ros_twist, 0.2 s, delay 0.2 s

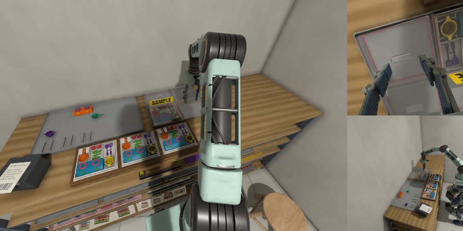R 599 -218 78, 0 -1 -100, 0 100 -1, 64. Base. Camera -3 108 603, 67 -23 -70, -33 -94 0

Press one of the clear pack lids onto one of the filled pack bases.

twist: {linear: {x: -0.002, y: -0.004, z: -0.042}, angular: {x: 0.00, y: 0.00, z: 0.00}}
gripper: {position: 0.064}
cmd_vel: {linear: {x: 0.000, y: 0.000}, angular: {z: 0.00}}
